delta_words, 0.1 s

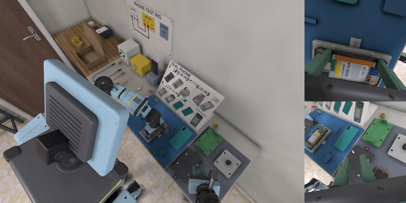R 171 736 90, 6 71 70, 100 0 -9, 22. L -28 909 338, 2 100 -2, -76 0 -65, 101. Base. Camera 945, -5 85 53, 100 5 0

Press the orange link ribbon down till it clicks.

L left 1 up 8 away 1 B500500500
